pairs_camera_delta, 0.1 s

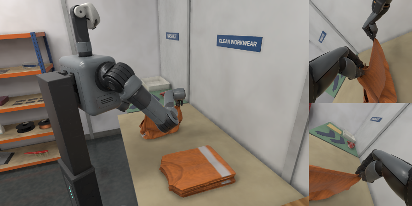R 172 12 1394, 11 73 68, 9 -69 72, 0, tips 11 44 121, 23 43 122, 6 54 128, -13 48 121. L -37 45 1350, 30 76 58, -61 62 -49, 0, tips 15 -39 124, 24 -52 124, 6 -53 126, -13 -48 121. Base. Camera 791, -6 -92 -38

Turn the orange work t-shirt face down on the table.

R: position x=+9 y=+34 z=-20 rotation rx=-0.8 ry=-0.1 rz=+0.4 thumb thumb_x=+11 thumb_y=+31 thumb_z=-18 index index_x=-1 index_y=-17 index_z=-10 middle middle_x=+0 middle_y=-19 middle_z=-10 ring ring_x=+0 ring_y=+0 ring_z=+0 | L: position x=+8 y=+34 z=-20 rotation rx=-0.8 ry=+0.1 rz=+0.6 thumb thumb_x=+8 thumb_y=-40 thumb_z=-22 index index_x=-2 index_y=+21 index_z=-11 middle middle_x=+0 middle_y=+16 middle_z=-9 ring ring_x=-1 ring_y=-1 ring_z=+0 | base forward=+0 left=+0 turn_left=+0.0
